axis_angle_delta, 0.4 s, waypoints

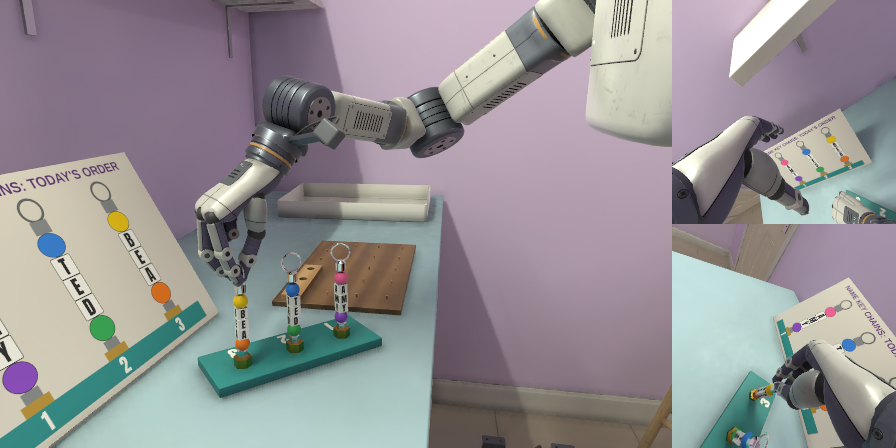R 529 1 142, 0 0 -100, 70 71 0, 0, tips 15 43 123, 24 50 125, 3 49 124, -10 41 57, -22 41 52. L 625 -19 495, 0 0 -100, -100 0 0, 96, tips 15 12 123, 21 -106 124, 4 -106 125, -13 -107 122, -28 -104 102. Camera 281 565 364, 21 -94 -26, -98 -21 -2

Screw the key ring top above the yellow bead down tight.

right position: 0.0 -0.1 0.1; rotation: 0.00 -0.02 -1.00 39.7; thumb: 0.3 1.7 -0.7; index: -0.3 -1.0 -0.4; middle: 0.2 -0.9 -0.5; ring: 0.0 0.0 -0.1; little: 0.0 0.0 -0.1
left position: 0.0 0.0 0.0
